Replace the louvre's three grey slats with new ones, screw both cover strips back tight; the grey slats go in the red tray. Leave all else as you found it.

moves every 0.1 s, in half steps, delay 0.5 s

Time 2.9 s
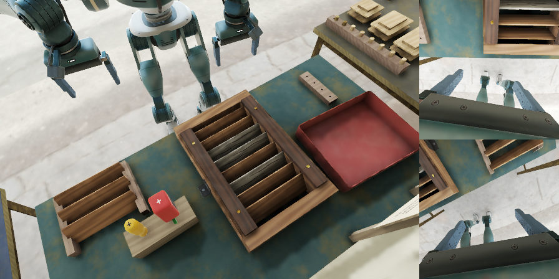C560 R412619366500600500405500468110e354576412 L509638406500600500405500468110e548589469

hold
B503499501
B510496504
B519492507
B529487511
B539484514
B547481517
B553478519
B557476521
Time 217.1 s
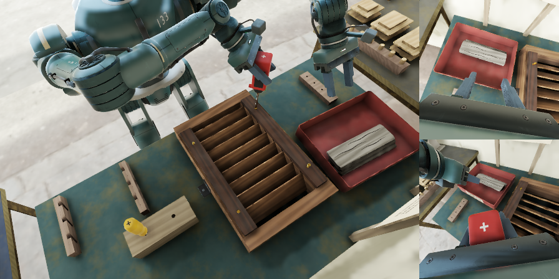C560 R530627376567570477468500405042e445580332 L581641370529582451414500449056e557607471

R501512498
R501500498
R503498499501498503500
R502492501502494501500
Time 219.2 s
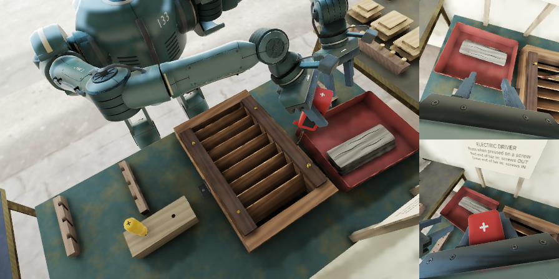C560 R558619330565571472461500408042e450589334 L581641370529582451414500449056e557607471

R502498501
hold
hold
hold
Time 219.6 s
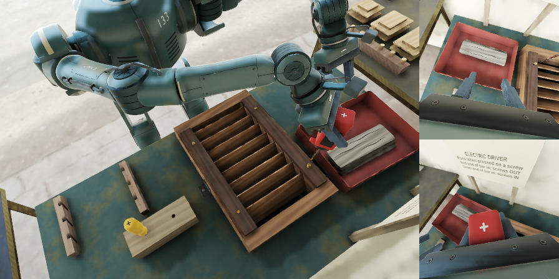C560 R563620322564571471459500409042e453591338 L581641370529582451414500449056e557607471

R494510501
R491522503501502498500
R496524499
R502520497
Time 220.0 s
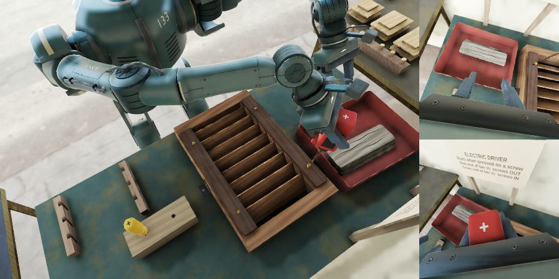C560 R563620322564571471459500409042e454591339 L581641370529582451414500449056e557607471

R503522499
R499524502
R501526503
hold
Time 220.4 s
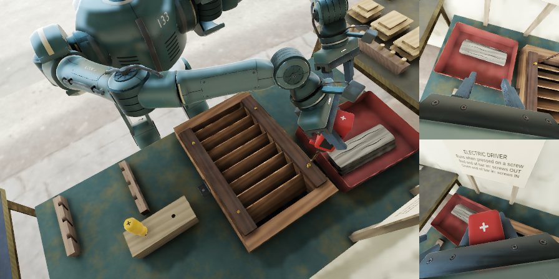C560 R562623322564571471458500409042e452593336 L581641370529582451414500449056e557607471

hold
hold
hold
R503528499
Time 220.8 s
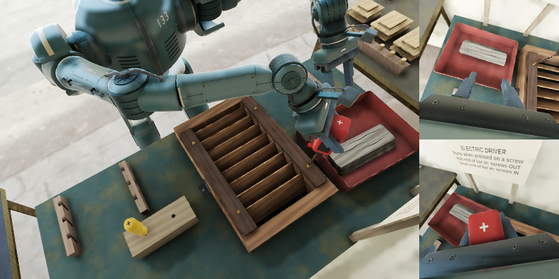C560 R562625322565570470458500409042e452593335 L581641370529582451414500449056e557607471

R503528499
R503530499
hold
R503530499
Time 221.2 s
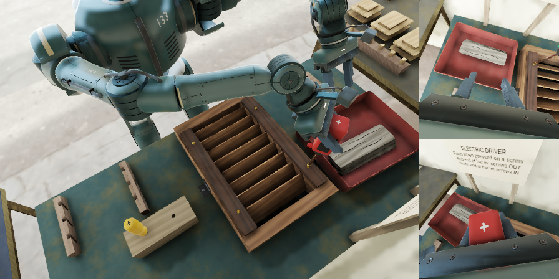C560 R562625322565570470458500409042e452593335 L581641370529582451414500449056e557607471

hold
hold
hold
hold
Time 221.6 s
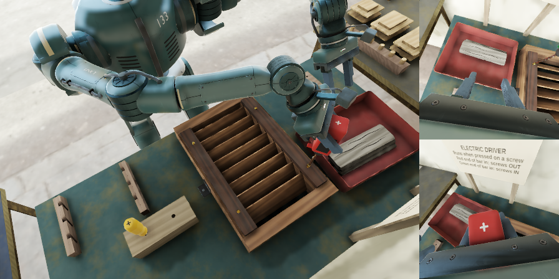C560 R562625322565570470458500409042e452594335 L581641370529582451414500449056e557607471

hold
R503526499
R504528498
hold
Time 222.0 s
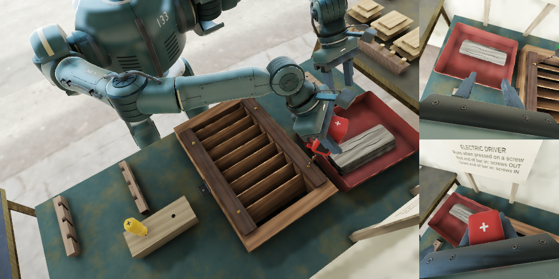C560 R562626322565570470458500409042e452594335 L581641370529582451414500449056e557607471

R503528499
hold
R503528499
hold
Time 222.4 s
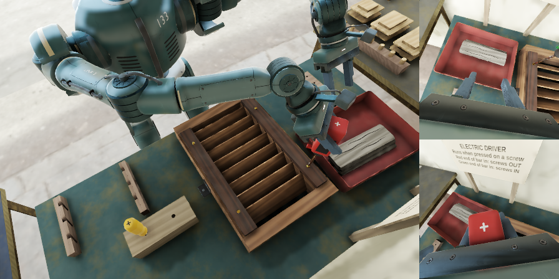C560 R562626322565570471458500409042e452594335 L581641370529582451414500449056e557607471

hold
hold
R503526499
hold
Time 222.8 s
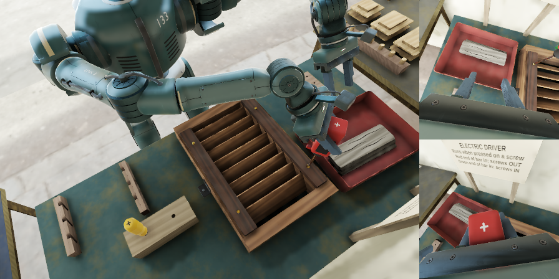C560 R562627321565570471458500409042e452594335 L581641370529582451414500449056e557607471

hold
hold
hold
hold
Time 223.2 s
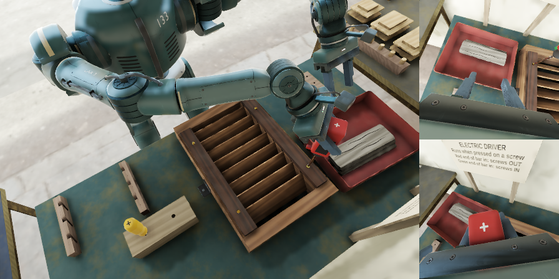C560 R562628321565570471459500409042e452595334 L581641370529582451414500449056e557607471

R504512498
R503500499
R503498499502500501500
R502492501500496500500
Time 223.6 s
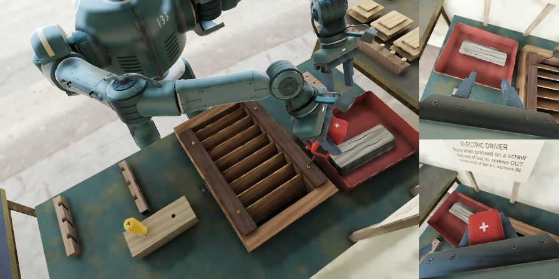C560 R562628322566570472460500408042e451595334 L581641370529582451414500449056e557607471

R500472500500496500500
R494452498
R461456486500506500500
R429470474500514500500
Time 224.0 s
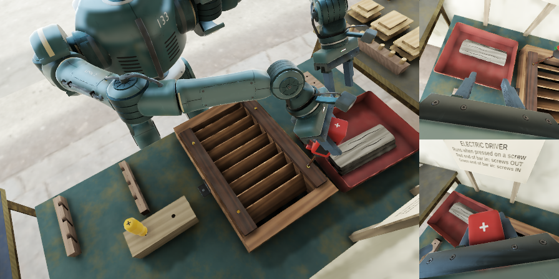C560 R563628322565571472460500408042e452595335 L581641370529582451414500449056e557607471

R406486463500518500500
R398496462500520500500
R398500462502522501500
R396502461502522501500
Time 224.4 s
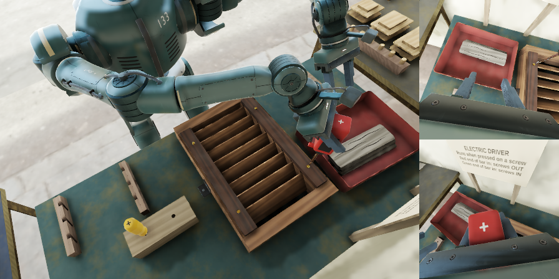C560 R562621321565571473462500408042e449591332 L581641370529582451414500449056e557607471

R398502462502520501500
R396502464502520501500e420476468
R395500463499522502500e420480472
R396500464499522502500e420488475
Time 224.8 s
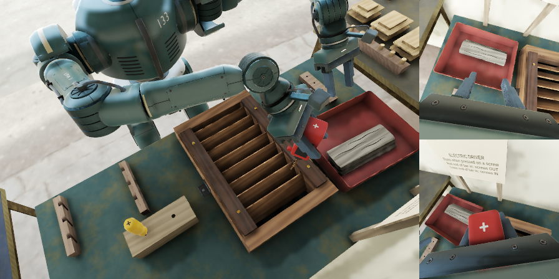C560 R542619314562570464450500414042e432584318 L581641370529582451414500449056e557607471

R396500461502522501500e418492478
R398500462502522501500
R395500463500522500500
R396500464500520500500
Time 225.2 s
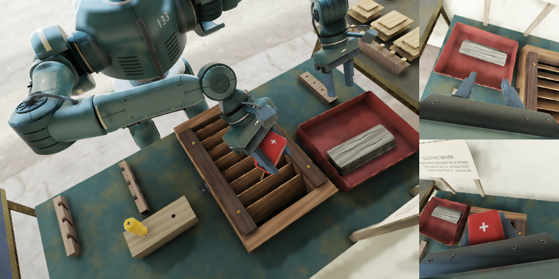C560 R521619306555571456437501422042e415580310 L581641370529582451414500449056e557607471

R396502464500520500500
R395504463501522503500
R401512464502518501500
R406522468500512500500
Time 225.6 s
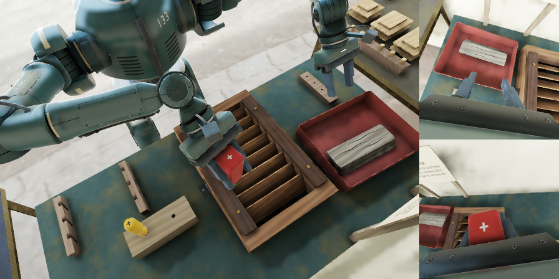C560 R499619297548571448426501433042e397579306 L581641370529582451414500449056e557607471

R427528475500506500500
R451524484
R478514493
hold
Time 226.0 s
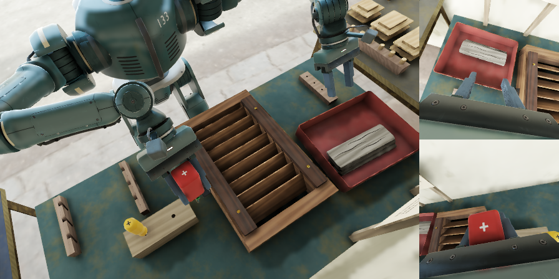C560 R477619289539571441417501445042e379581306 L581641370529582451414500449056e557607471

R499498502500502500500
hold
hold
hold
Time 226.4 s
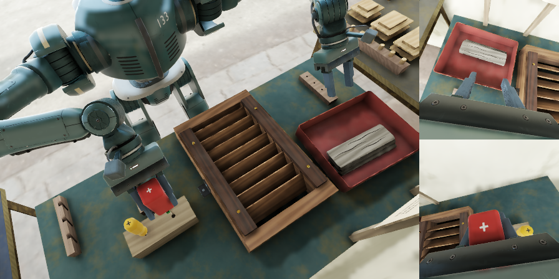C560 R463625284537571440415501448042e368586307 L581641370529582451414500449056e557607471

R501508506501498503500e502496501
R502518508e503498499
R502522504
R502520497
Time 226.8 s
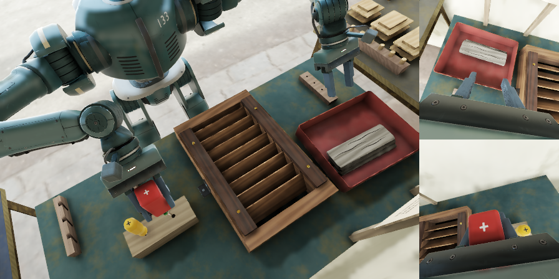C560 R463625284537571440414501449042e368586307 L581641370529582451414500449056e557607471

R502518497
R501516498
hold
hold
hold
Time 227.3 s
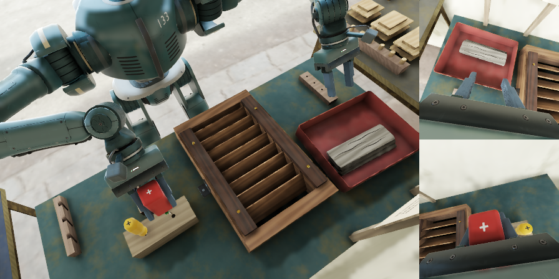C560 R464628285537571440415500448042e369587306 L581641370529582451414500449056e557607471

R499520502
R499544502
R499556502
R499550502
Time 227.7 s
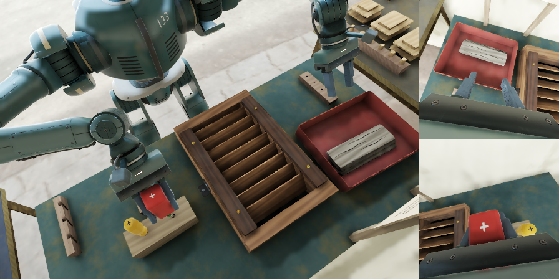C560 R464631284537571440415500448042e369588306 L581641370529582451414500449056e557607471

R498538503
R499526502
R499512502
hold
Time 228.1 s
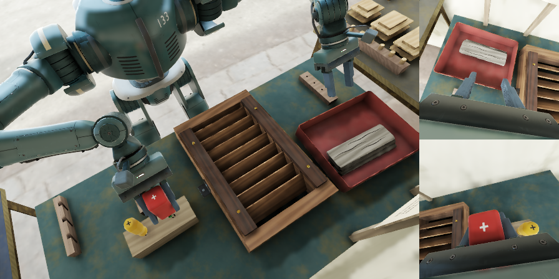C560 R464636285537571440415500448042e370590305 L581641370529582451414500449056e557607471

hold
R500502500500500500524
R500500500
hold
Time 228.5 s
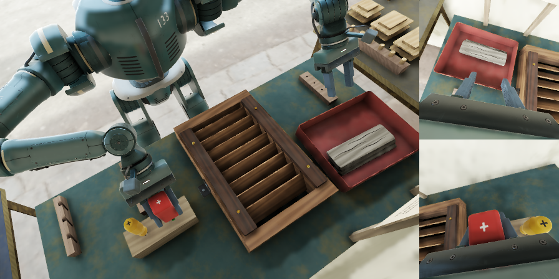C560 R464645285537571440415500448042e370594304 L581641370529582451414500449056e557607471

R499496502
R491482513
R483464529
R474448543e481470514
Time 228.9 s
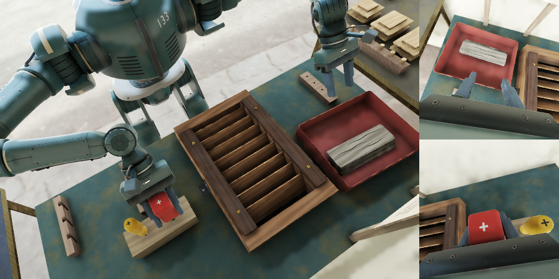C560 R464645285537571440415500448054e370594304 L581641370529582451414500449056e557607471

R470440552e477464516
R468436555
R470440552
R474450543
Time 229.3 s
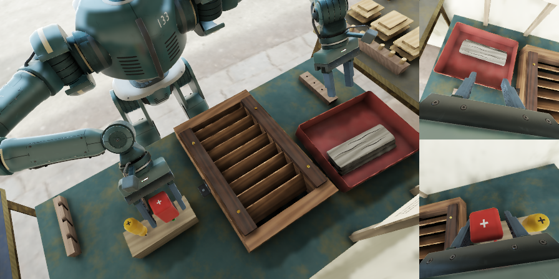C560 R462641288537571440415500448066e369593305 L581641370529582451414500449056e557607471

R480460533
R490478518
hold
R500500500
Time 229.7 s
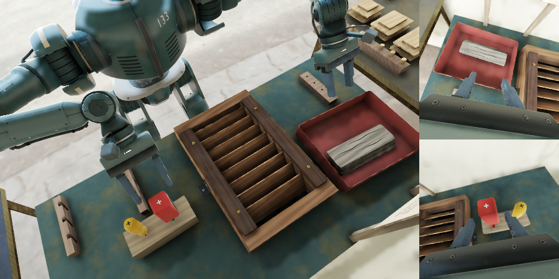C560 R455628299537571440415500448066e363586308 L581641370529582451414500449056e557607471

hold
hold
hold
hold
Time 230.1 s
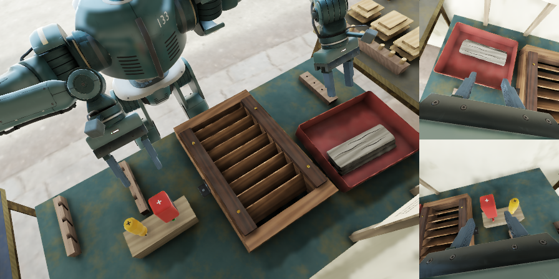C560 R452623304537571440415500448066e362583310 L581641370529582451414500449056e557607471

hold
hold
hold
hold
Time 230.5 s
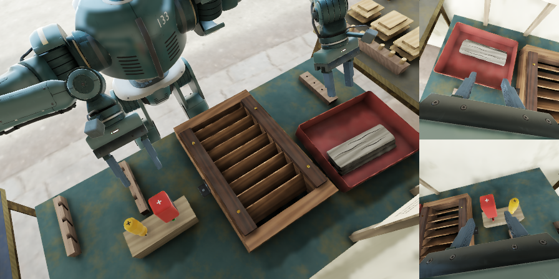C560 R452623304537571440415500448066e362583310 L581641370529582451414500449056e557607471

hold
hold
hold
hold
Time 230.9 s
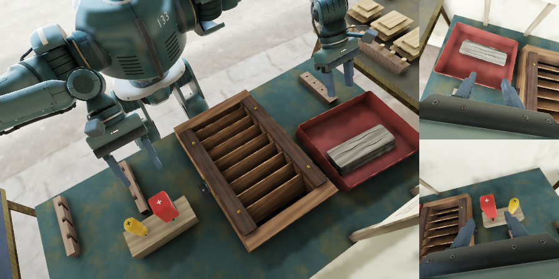C560 R452623303537571440415500448066e362583310 L581641370529582451414500449056e557607471

done
